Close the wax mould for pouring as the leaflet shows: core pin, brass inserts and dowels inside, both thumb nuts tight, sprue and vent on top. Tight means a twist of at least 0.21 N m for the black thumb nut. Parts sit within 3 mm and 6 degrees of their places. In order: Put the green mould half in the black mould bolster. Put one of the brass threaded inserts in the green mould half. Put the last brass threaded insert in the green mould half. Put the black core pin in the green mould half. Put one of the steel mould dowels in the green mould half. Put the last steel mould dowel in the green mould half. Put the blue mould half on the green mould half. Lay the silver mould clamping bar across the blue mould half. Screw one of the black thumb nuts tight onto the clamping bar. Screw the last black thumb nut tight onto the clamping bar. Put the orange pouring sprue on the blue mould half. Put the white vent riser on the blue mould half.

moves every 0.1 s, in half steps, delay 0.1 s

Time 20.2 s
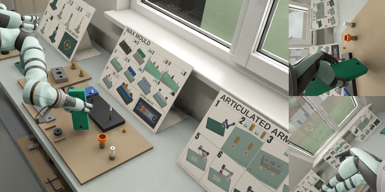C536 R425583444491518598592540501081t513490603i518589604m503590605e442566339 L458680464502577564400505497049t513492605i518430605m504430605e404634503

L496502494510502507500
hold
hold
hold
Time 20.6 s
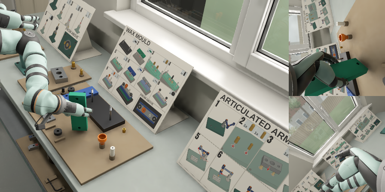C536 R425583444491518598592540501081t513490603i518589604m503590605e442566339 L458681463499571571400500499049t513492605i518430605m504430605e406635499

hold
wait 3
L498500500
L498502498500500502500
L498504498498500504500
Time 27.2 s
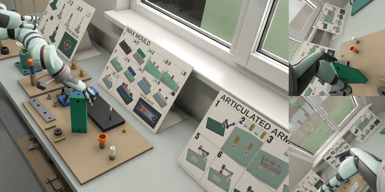C536 R425583444491518598592540501081t513490603i518589604m503590605e443566339 L458669464498600508400498500080t513507604i518414605m503415605e388628518

L500496504466498500500
L498498504464500499500
L498498506464500497500
L498500506464500497500
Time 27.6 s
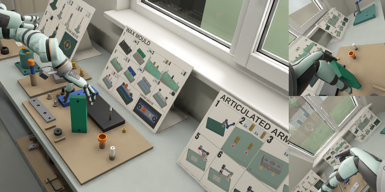C536 R425583444491518598592540501081t513490603i518589604m503590605e443566339 L458669464498599485400498500080t513507604i518414605m503415605e382630521

L498506504464500499500
L498510504466500500500
L500512504466498500500
L498514502464498499500
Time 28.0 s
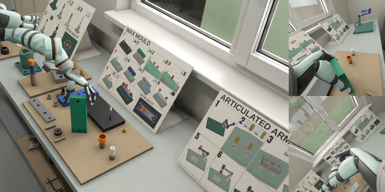C536 R425583444491518598592540501081t513490603i518589604m503590605e443566339 L458671465499591460400499500080t513507604i518414605m503415605e374634524

L498516504464500497500
L498520504464500497500
L498524502464500499500
L500526502466498500500
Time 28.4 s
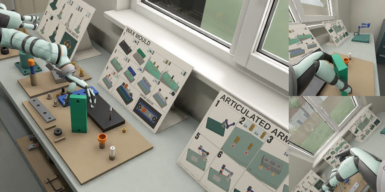C536 R425583444491518598592540501081t513490603i518589604m503590605e443566339 L458675465500575433400499500080t513507604i518414605m503415605e367643524

L500526502466498500500
L498524502464500499500
L498522502464500499500
L498520502466498500500
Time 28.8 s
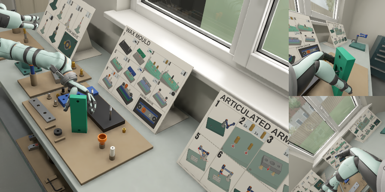C536 R425583444491518598592540501081t513490603i518589604m503590605e443566339 L458680466500557418400499500080t513507604i518414605m503415605e364651521

L498518502468498498500
L498516500468500498500
L498510498476500498500
L500504498486500499500
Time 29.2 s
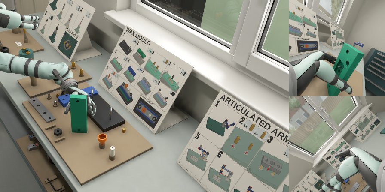C536 R425583444491518598592540501081t513490603i518589604m503590605e443566339 L458684466501535406400500499080t513507604i518414605m503415605e362663514

L498502498494500502500
hold
hold
hold
hold
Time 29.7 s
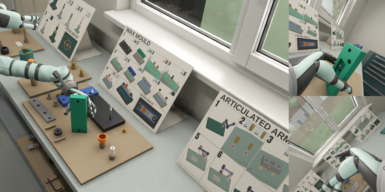C536 R425583444491518598592540501081t513490603i518589604m503590605e443566339 L458684466501531405400500499080t513507604i518414605m503415605e361665511

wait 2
L500496498t500496500i500502500m500503500
L500496498500498500500t500495500i500503500m500505500
Lt500495500i500503500
L498496498t500496500i500504500m500505500
Lt500495500i500504500m500505500
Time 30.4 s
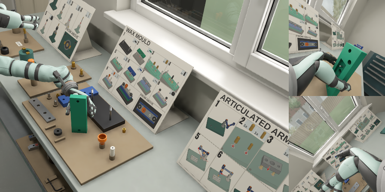C536 R425583444491518598592540501081t513490603i518589604m503590605e443566339 L458684466502531405400500498070t513501605i518418606m503420605e361665511

Lt500495500i500504500m500505500
Lt500495500i500503500m500505500
Lt500495500i500504500m500505500
Lt500495500m500505500
